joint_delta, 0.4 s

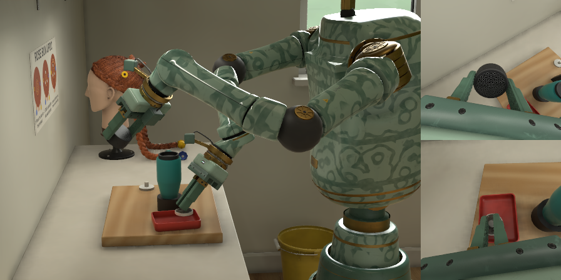R joints 90 -16 -113 73 -158 76 74, 519 168 83, 63 16 -76, 24 -97 0, 11. L joints 74 40 -48 89 -140 84 143, 663 211 270, 59 -35 -73, -69 -69 -22, 58. Torso joints 306. Base. Camera 655 1696 627, -13 -96 -25, -99 13 -1

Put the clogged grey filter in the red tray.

R470491486474483488513497 L500500500500500500500490 B500500500
